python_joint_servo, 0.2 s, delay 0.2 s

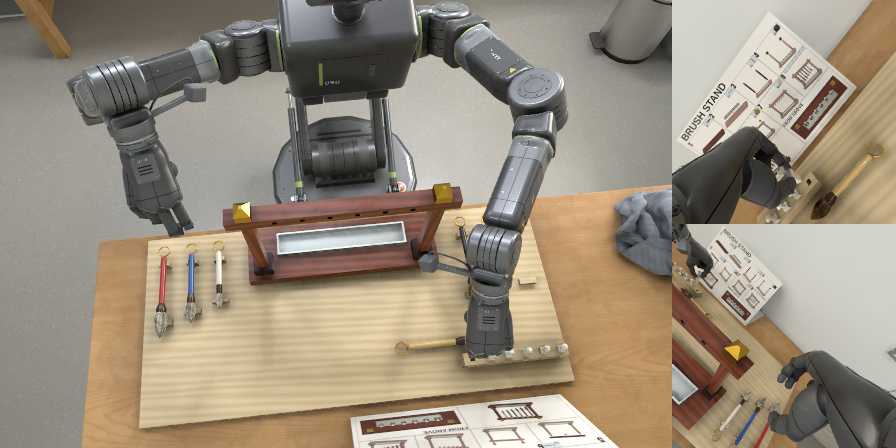R joints 130 58 -67 89 89 -102 23, 522 -332 324, -1 0 -100, 99 17 -1, 40, tips 15 19 124, 24 75 125, 6 74 125, -10 40 66, -21 39 59. L joints 126 18 -114 55 94 -55 24, 759 153 136, 6 13 -99, -98 21 -4, 2, tips 15 -33 124, 16 -56 126, 6 -45 62, -10 -43 56, -22 -41 51. Torso joints 131. Base. Camera 919 -103 1090, -41 3 -91, 11 99 -2
right.servo_j([2.276, 1.006, -1.161, 1.553, 1.558, -1.773, 0.395])
right.gripper.move(0.040)
right.move_thumb(0.015, 0.019, 0.124)
right.move_index(0.024, 0.075, 0.125)
right.move_middle(0.006, 0.074, 0.125)
right.move_ring(-0.010, 0.040, 0.066)
right.move_little(-0.021, 0.039, 0.059)
left.servo_j([2.206, 0.320, -1.993, 0.956, 1.641, -0.962, 0.423])
left.gripper.move(0.002)
left.move_thumb(0.015, -0.033, 0.124)
left.move_index(0.016, -0.056, 0.126)
left.move_middle(0.006, -0.045, 0.062)
left.move_ring(-0.010, -0.043, 0.056)
left.move_little(-0.022, -0.041, 0.051)
torso.move(0.131)
base.move(0.000, 0.000, 0.000)

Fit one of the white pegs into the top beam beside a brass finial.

right.move_index(0.024, 0.074, 0.125)
left.servo_j([2.338, 0.272, -1.891, 0.989, 1.701, -1.158, -0.059])
left.gripper.move(0.000)
left.move_thumb(0.016, -0.045, 0.120)
left.move_index(0.018, -0.043, 0.121)
left.move_ring(-0.010, -0.044, 0.055)
left.move_little(-0.021, -0.041, 0.051)
